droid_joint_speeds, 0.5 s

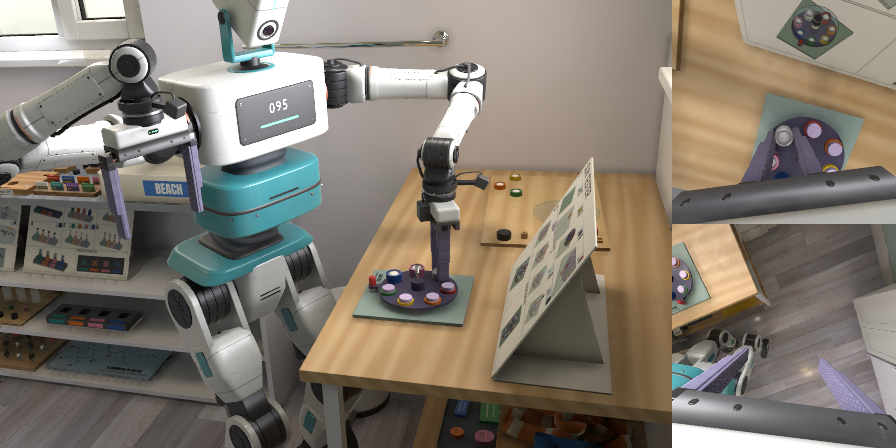R joints 168 84 -129 128 -59 115 -131, 262 -359 304, 0 0 -100, 0 -100 0, 128. L joints 88 41 -103 108 -95 77 -59, 426 167 44, 0 0 -100, 81 -59 0, 32. Torso joints 338. Base. Camera 1287 -889 748, -68 61 -40, 69 72 -7

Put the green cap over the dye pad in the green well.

[0.00, 0.00, 0.00, 0.00, 0.00, 0.00, 0.00, 0.00, 0.02, 0.01, 0.01, 0.01, 0.02, 0.02, 0.00, 0.63, 0.000, 0.000, 0.000, 0.000]
